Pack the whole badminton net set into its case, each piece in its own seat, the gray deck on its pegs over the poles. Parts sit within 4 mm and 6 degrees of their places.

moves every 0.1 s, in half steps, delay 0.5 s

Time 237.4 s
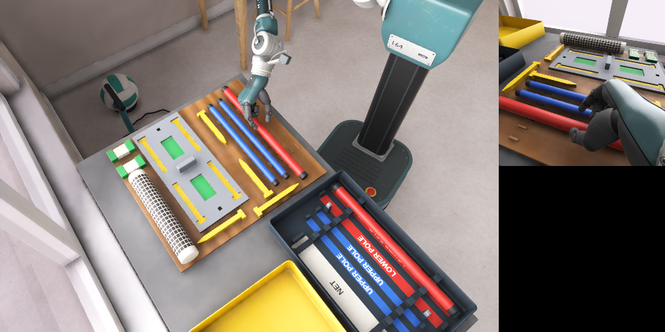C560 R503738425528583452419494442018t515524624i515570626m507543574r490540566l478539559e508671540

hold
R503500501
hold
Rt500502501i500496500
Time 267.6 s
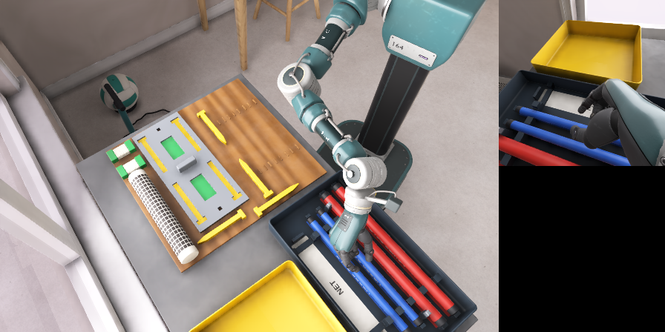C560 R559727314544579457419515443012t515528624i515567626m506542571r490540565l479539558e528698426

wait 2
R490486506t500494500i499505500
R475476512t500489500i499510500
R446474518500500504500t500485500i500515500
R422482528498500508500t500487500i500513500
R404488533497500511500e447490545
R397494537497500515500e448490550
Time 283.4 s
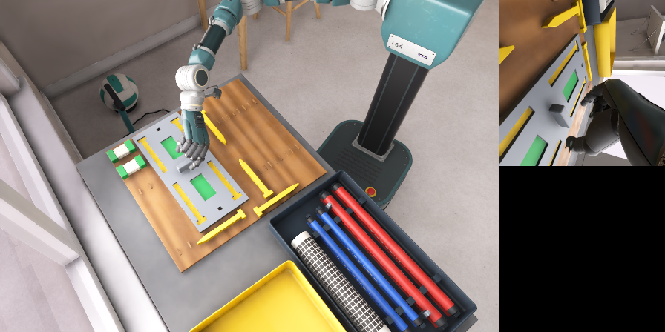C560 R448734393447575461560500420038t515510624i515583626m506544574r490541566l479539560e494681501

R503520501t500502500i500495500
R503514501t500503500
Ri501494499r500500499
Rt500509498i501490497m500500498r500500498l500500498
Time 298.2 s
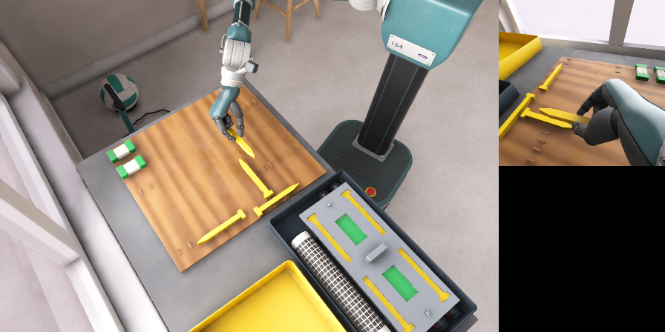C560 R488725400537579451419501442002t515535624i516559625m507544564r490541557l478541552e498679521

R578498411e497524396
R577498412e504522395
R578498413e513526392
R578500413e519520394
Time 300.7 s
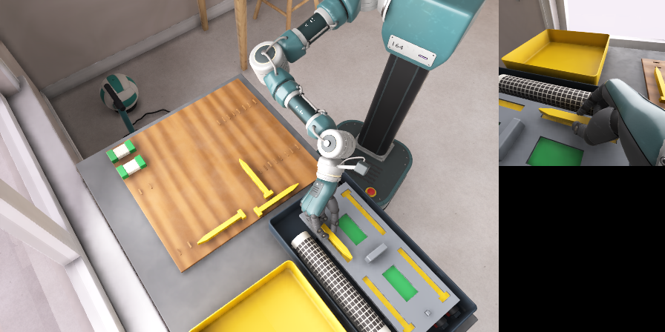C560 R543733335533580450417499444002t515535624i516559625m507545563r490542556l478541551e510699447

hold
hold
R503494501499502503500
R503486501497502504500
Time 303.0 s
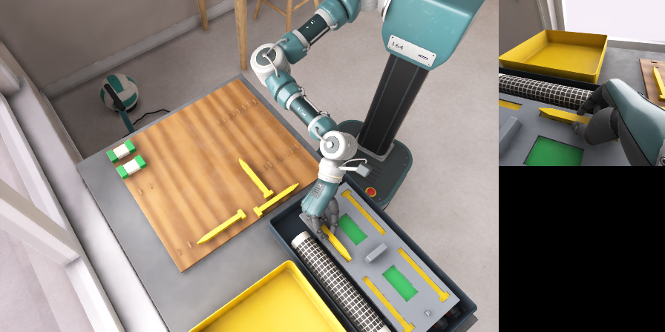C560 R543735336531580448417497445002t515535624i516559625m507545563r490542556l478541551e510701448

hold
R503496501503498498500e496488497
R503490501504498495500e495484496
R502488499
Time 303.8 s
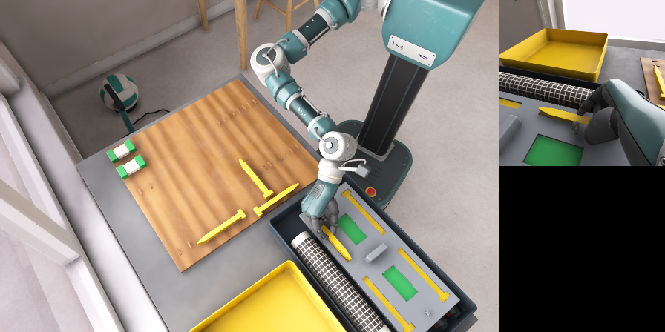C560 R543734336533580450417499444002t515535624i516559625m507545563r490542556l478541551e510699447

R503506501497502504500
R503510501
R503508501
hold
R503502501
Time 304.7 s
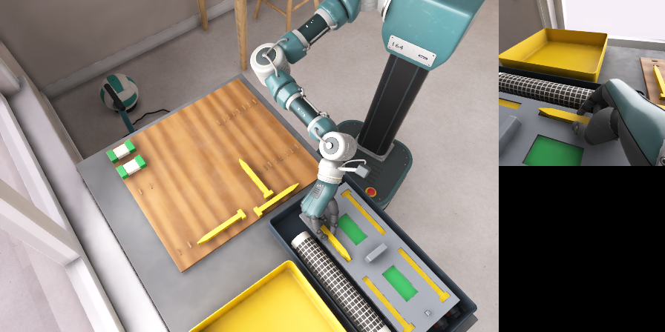C560 R543735336532580449417498445002t515535624i516559625m507545563r490542556l478541551e510700448

hold
R503494501498500501500
hold
hold
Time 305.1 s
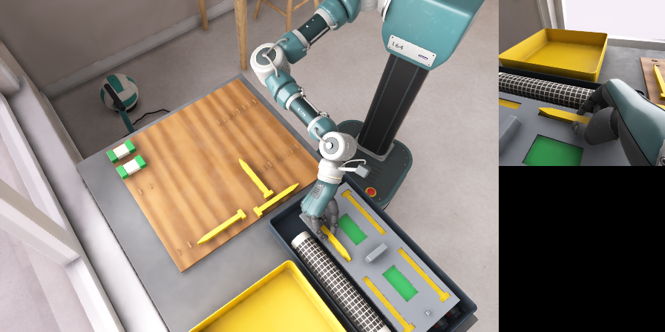C560 R543735336532580449417498445002t515535624i516559625m507545563r490542556l478541551e510700448

R502502499
R502506499502502499500
R503508501
R503506501
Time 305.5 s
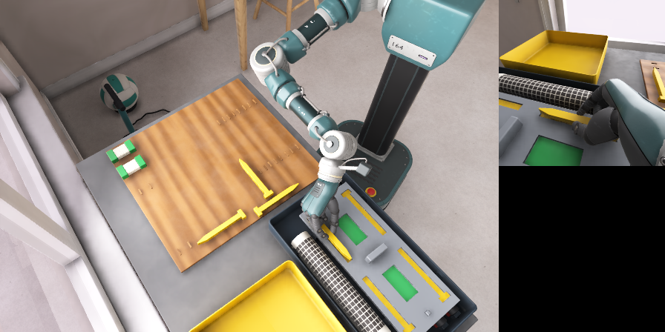C560 R543734336531580448417496444002t515535624i516559625m507545563r490542556l478541551e510700448

R503504501
Rt502508498r500501500
hold
hold
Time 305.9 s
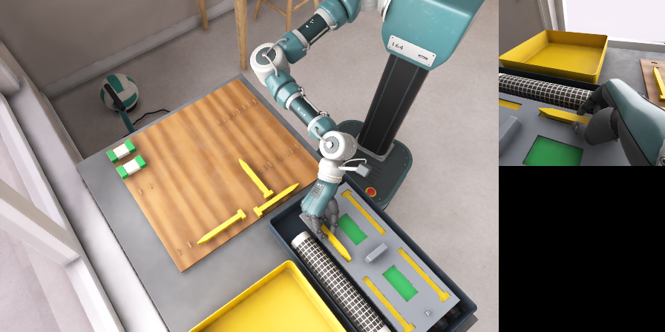C560 R543735336531580449417497445002t515535624i516559625m507545563r490542556l478541551e510700448

R503494501498498501500
R503488501
R503488501
R503492501499500503500
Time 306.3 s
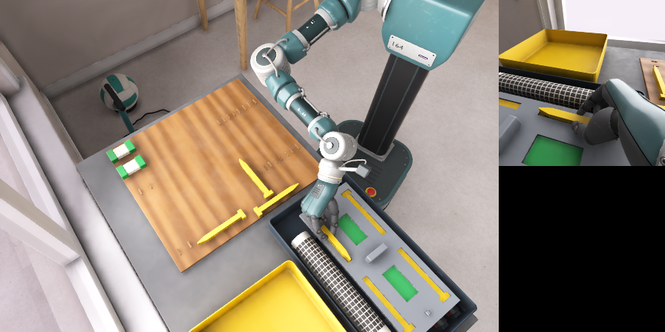C560 R543735336531580449417497445002t516535624i516559625m507545563r490543556l478541551e510701448

hold
hold
hold
R502502499502496499500
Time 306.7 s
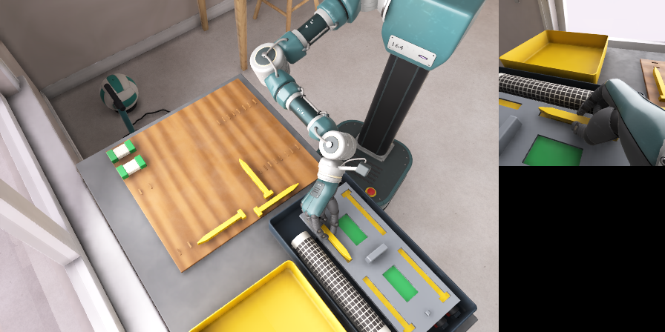C560 R543734336531580448417496444003t516535624i516559625m507545563r490543556l478541551e510700448

R502506499503492501500t500509497
R501508497
R502508499
hold
hold
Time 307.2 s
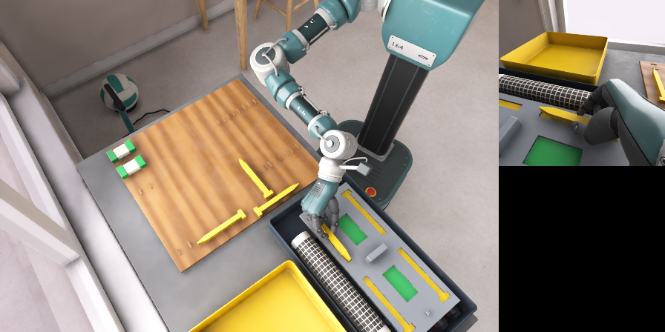C560 R543734336531580448417495444003t516535624i516559625m507545563r490543556l478541551e510700448

R503496501502502499500
R504492500501504497500
R504490500499504498500
hold
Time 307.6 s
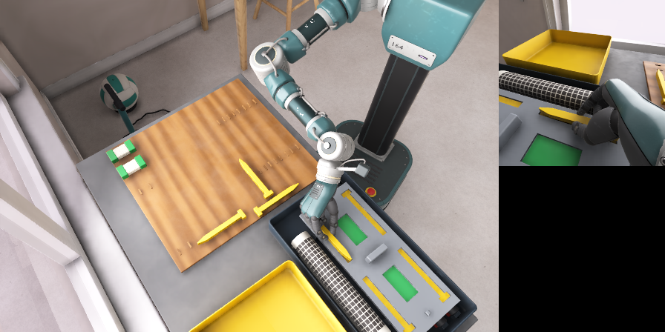C560 R543735335532580450419496441002t515535624i516559625m507545563r490543556l478541551e510700448

hold
hold
R503504501500502500500e499494498
R503506501e501496497
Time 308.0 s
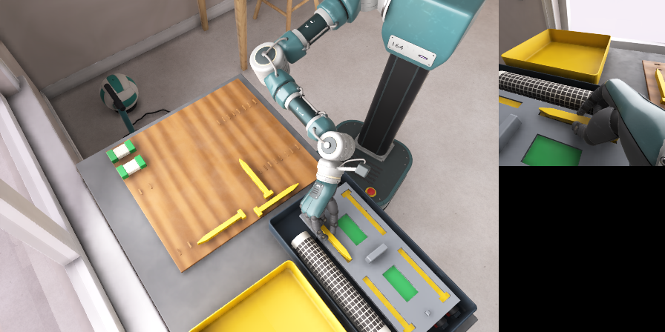C560 R543734335532580450418497443002t515535624i516559625m507545563r490543556l478541551e510700448

R503508501
R503508501
hold
hold
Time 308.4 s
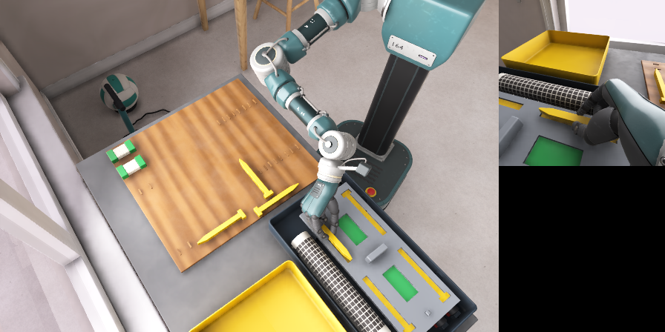C560 R543734335532580449418497443002t515535624i516559625m507545563r490543556l478541551e510699448

R503502501503502501500
hold
R502500499500500500500
hold
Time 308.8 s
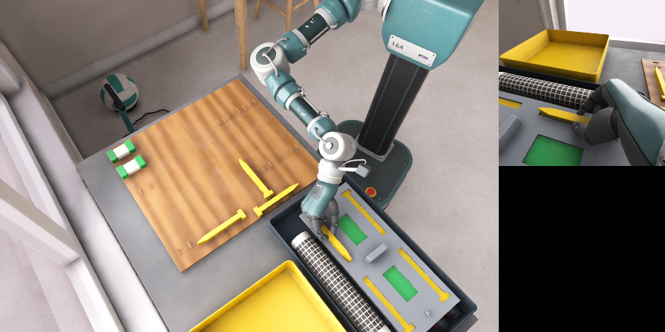C560 R543735336532580449417497444002t515535624i516559625m507545563r490543556l478541551e510700448

hold
R503502501t500506499i501493498
Rt500502499i500497499
Rt500499500i500501500
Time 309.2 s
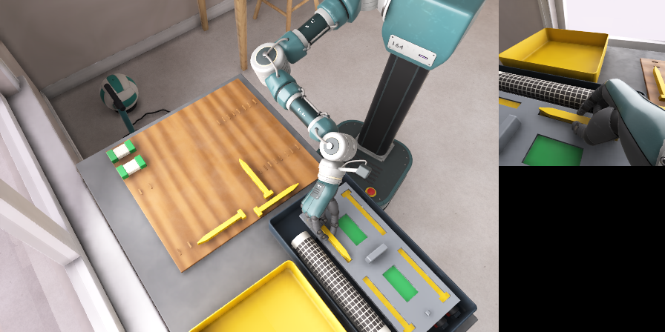C560 R543735336531580449417497444002t515535624i516559625m507545563r490543556l478541551e510700447

R503500501t500498500i500501500
R503486501t500498500i500501500
R504468500t500497500i500502499
R504444500t500496500i500503500
R503430501t499496500m500499504r500498503l500499503
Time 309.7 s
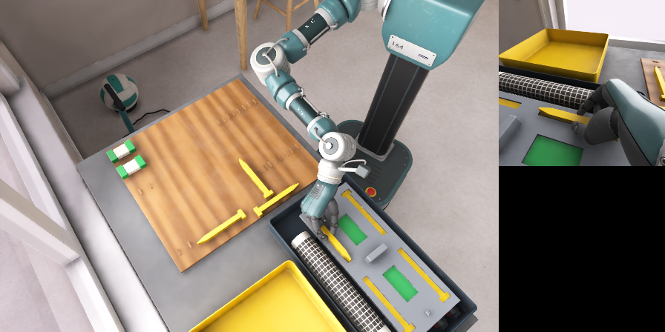C560 R543735336532580449417497444003t516535624i516560625m507545563r490543556l478541551e510700448

R503426501i499502500r500497504e491460491
R503438501i499502500m500499508r500498507l501498506e492462493
R503464501m500500505
R503486501r500500504l500500503
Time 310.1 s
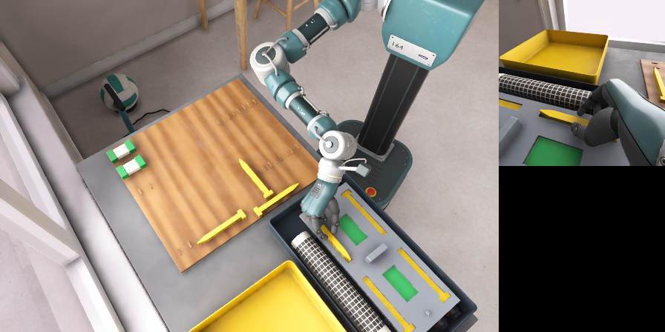C560 R543731335532580449417497444007t516532624i516562625m507545563r490543556l478541551e509698447

Rm499500502l500500502
Rm499500502r500500502
Rm500500502
Rt500499501m500500502l501500501 B500505497
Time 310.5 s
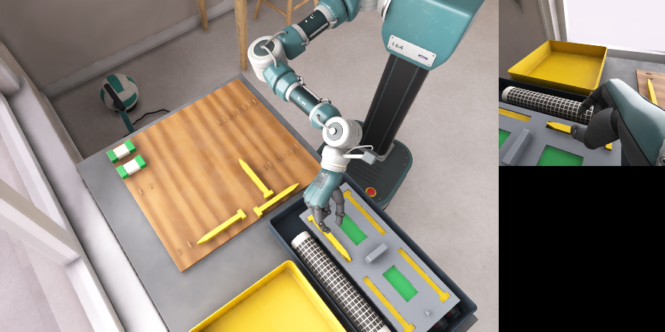C560 R543718335532580449417497444011t515529624i515566625m507543569r490540562l478539556e508691446

Rm500500502 B501514491
Rm500500502 B501526483
B502537476
B502546470
B503554464
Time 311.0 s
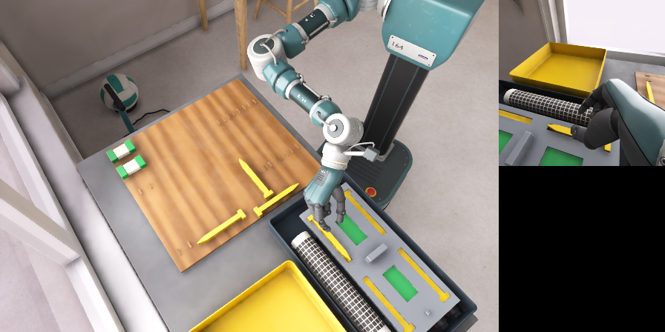C560 R543718336532580449417497444011t515528624i515566625m506543572r490540565l478539559e508691446

B504561460
B504566456
B505570454
B505571453
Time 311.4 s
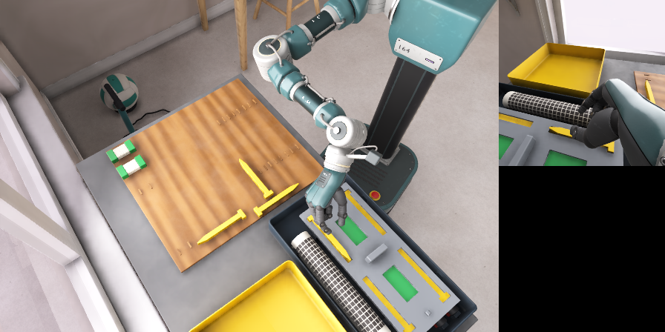C560 R545718332529580448414497448012t515528625i515566625m506543574r490540566l479539559e517691443

B505572453
B505570453
B504567455
B504562458
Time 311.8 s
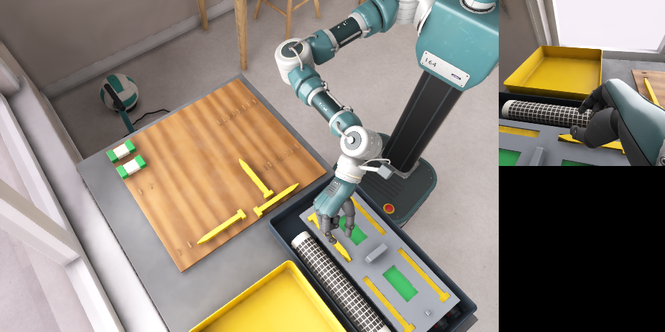C560 R547718325523580445409497459012t515528625i515566625m506543574r490540566l479539559e533691439

B503556463
B503549468
B502540474
B501530480
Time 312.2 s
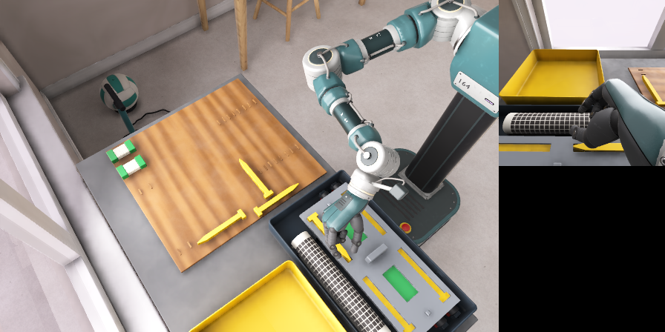C560 R549718316515580442404497471012t515528625i515566625m506543574r490540566l479539559e550691431

B501519487
hold
hold
hold
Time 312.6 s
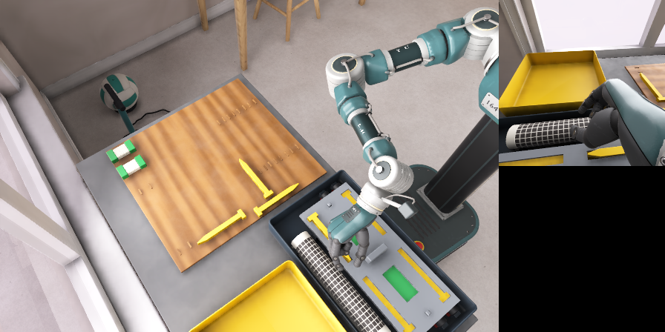C560 R549718309509580441402497481012t515528625i515566625m506543574r490540566l479539559e561691424

hold
hold
hold
R484502509500502500500 B500500500
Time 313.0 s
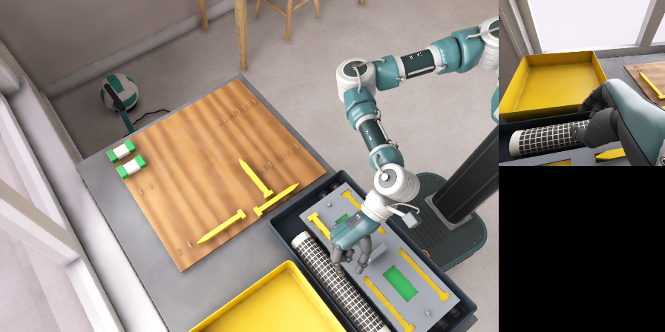C560 R549718307507580441401497484012t515528625i515566625m506543574r490540566l479539559e564691422

R462504521500506500500
R437506535500516500500
R427506541500526500500
R423506543499534498500e498496513
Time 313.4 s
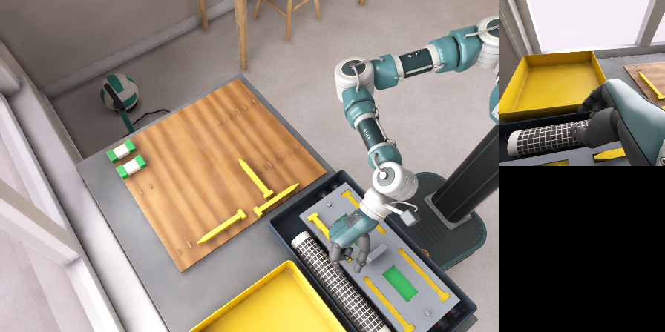C560 R549718308507580441401497484012t515528625i515566625m506543574r490540566l479539559e564691422

R422508541499538498500
R422508541500540500500
R423510543500540500500
R425510542500540500500
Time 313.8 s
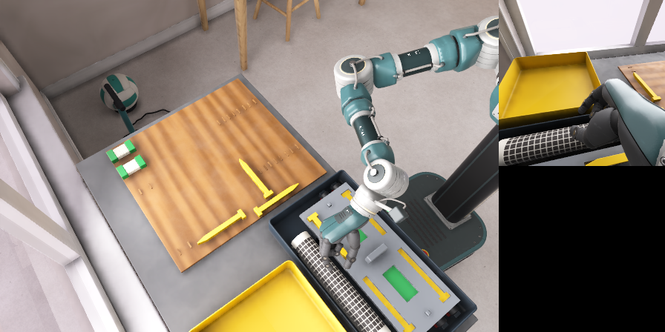C560 R540719313503580440400497492012t515528625i515566625m506543574r490540566l479539559e564691427

R422510541500542500500e502500487
R423512538498542501500e502498478
R423512538498540501500e502498474
R424516540499540498500e504500470
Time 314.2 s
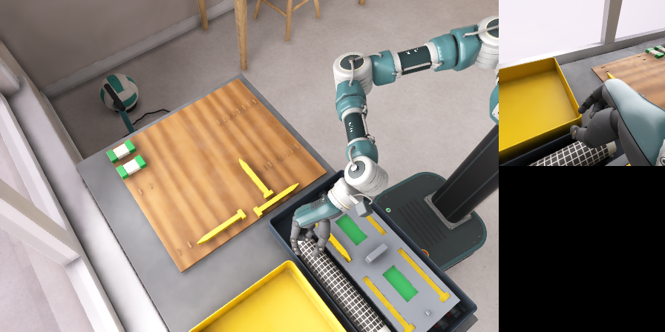C560 R522720321488580441402498518012t515528625i515566625m506543574r490540566l479539559e563691427

R424518540499540498500e505496463
R426522539500540500500
R427526538498540501500
R431534536498538501500
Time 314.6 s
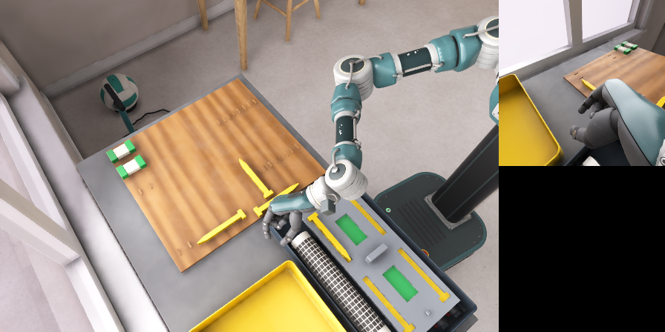C560 R505723330471579446411499546012t515528625i515566625m506543574r490540566l479539559e564691424

R436544533500532500500
R455546523501520502500
R477542513
R494528506501502502500
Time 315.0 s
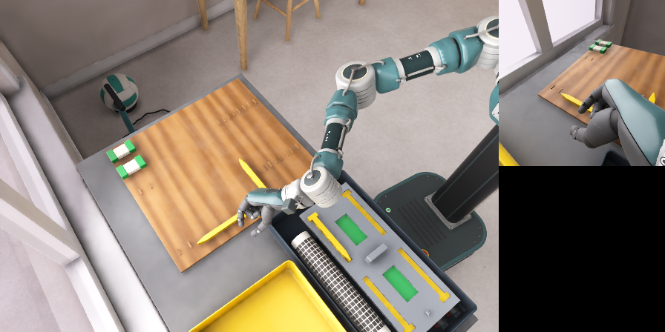C560 R488727339458580456427500569012t515528625i515566625m506543574r490540566l479539559e565691415

R501512502
hold
hold
hold
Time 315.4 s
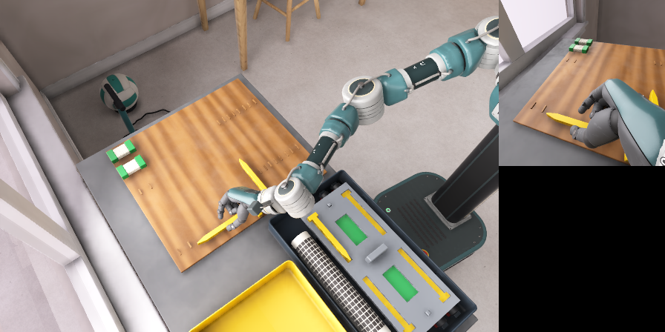C560 R476736345451579464442500581012t515528625i515566625m506543574r490540566l479539559e568692405

hold
hold
R504498500
hold
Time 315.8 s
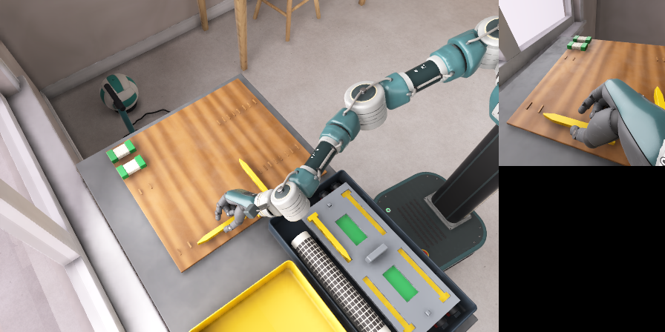C560 R476739345450579465442500581012t515528625i515566625m506543574r490540566l479539559e569693404

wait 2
R503508501
R503520501
R503524501497500499500
R503520501
R504514500500500500500
R503510498
R503504498
hold
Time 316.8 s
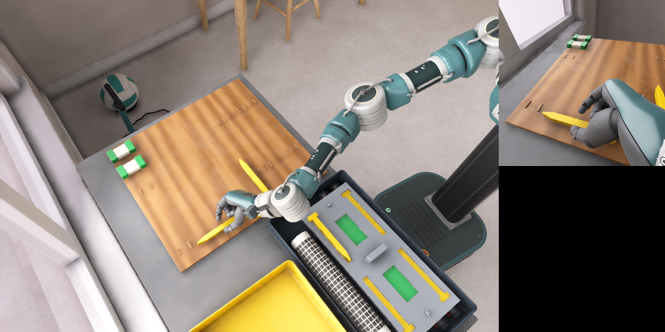C560 R476742346450579465442500581012t515528625i515566625m506543574r490540566l479539559e570694404

hold
hold
hold
Rt500504500i500497500
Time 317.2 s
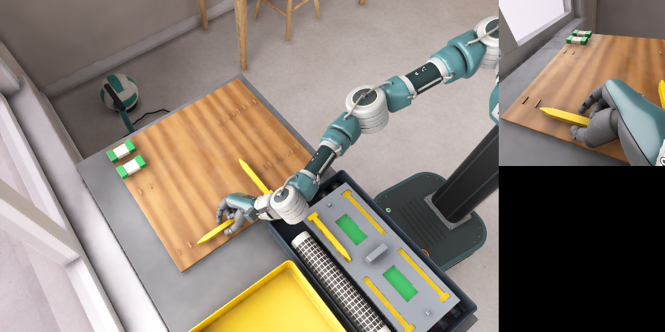C560 R475745345451579464442500581012t515528625i515566625m506543574r490540566l479539559e570695402

R504498503t500506500i500495500
Rt500506500i501495500
Rt500506500i501495500
Rt500506500i501495500
Rt500502499i500499499
Rt500505498i500495498m500500499
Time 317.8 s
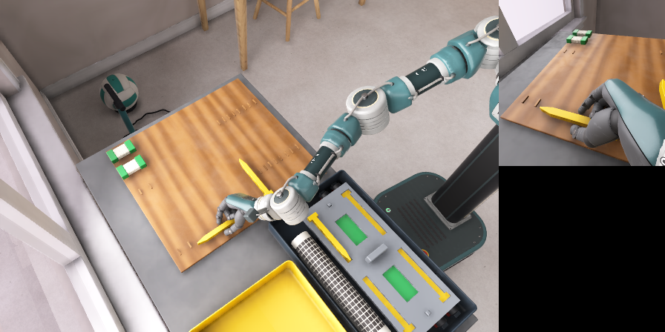C560 R475745345451579464442500581008t515531625i515564625m506543574r490540566l479539559e570695402

Rt501509497i501491497m500500497r500500497l500500498
R504494500t501510497i502490497
R504482500t501510497m500500497r500500497l501500497
R506466499m500500497r500500497
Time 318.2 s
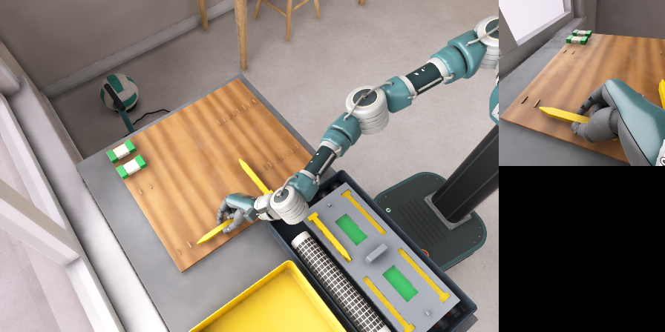C560 R475745346451579464442500581002t515535625i516561625m506543574r490540566l479539559e570695403

R516446500500494500500m500500497l501501498
R531432503500486500500m500500497r500500497l500500498e475484566
R551432509498472501500e470488599
R568444510500462500500m500500497r500501497l500500498e477494611
R584458511500454500500e487502617
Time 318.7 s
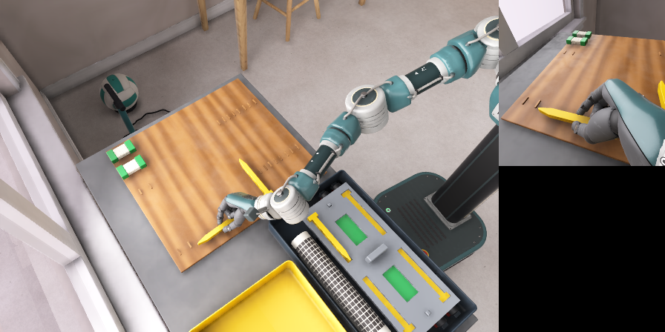C560 R476742345451579464442500581001t515536624i516560625m507544570r490540562l479539556e570695404

R597468510500446500500m500500497r500501498l500501498e494502618
R606478510500442500500e502498615
R609488511500442500500
R608494509500442500500m500501498r500501499l500501499
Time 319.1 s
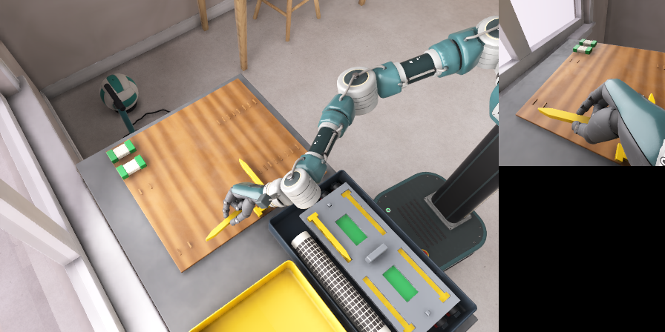C560 R485730346457579456429501570001t515536624i516560625m507544567r490540559l479539554e564692422

R608498509500440500500
R610500508500440500500
R610500508500440500500t502510497r499501499e519484572
R609500506501440497500
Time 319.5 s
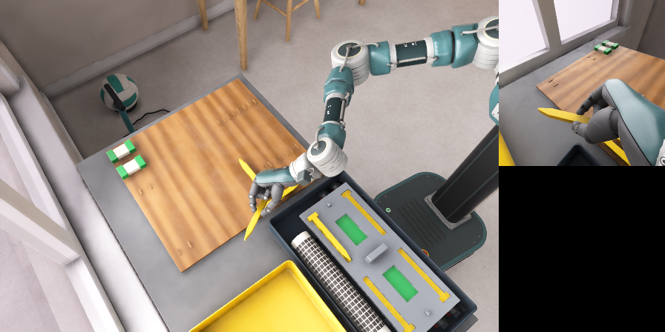C560 R506725348476579443408500539001t515536624i516560625m507544564r490541557l478540552e564692445

R607500507501442497500
R609504506500442500500
R610508505500442500500
R605512504500448500500
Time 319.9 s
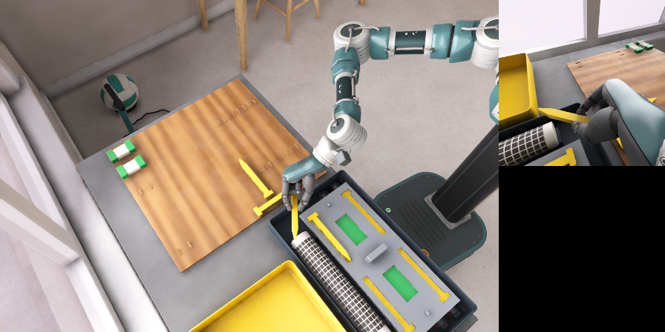C560 R528725350501579439400500499002t515536624i516560625m507545563r490542556l478541551e568691461

R596514504499460498500e510492522
R578520505499474498500e508496514
R554524502500486500500
R530524501
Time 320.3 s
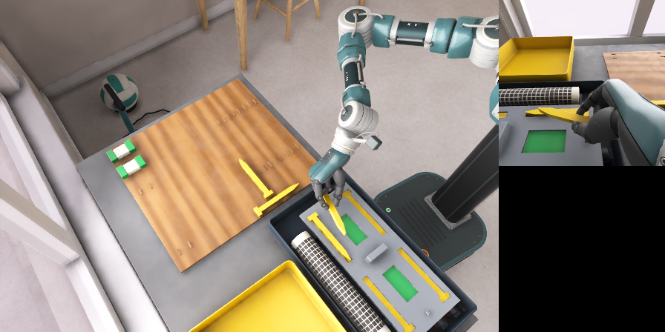C560 R551725352525579444408501460002t515536624i516560625m507545562r489543556l478541551e572689471

R513514499
R504504500
hold
R502500499
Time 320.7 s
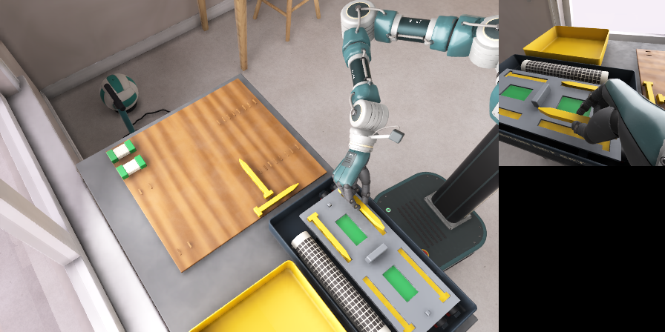C560 R567729353536579450418501442002t515536624i516560625m507545562r489543556l478541551e573688474

hold
hold
hold
hold
R502500499
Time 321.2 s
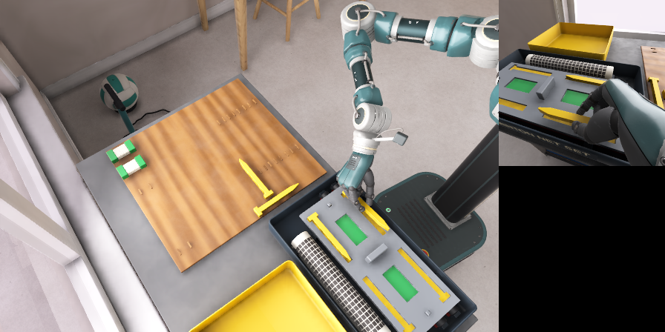C560 R568731353536579450419501442002t515536624i516560625m507545562r489543556l478541551e573689474

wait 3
R502504499
R502508499503502501500
R502510499503504501500
R503508498501504502500
R503508498501504502500
R502510499
R502510499
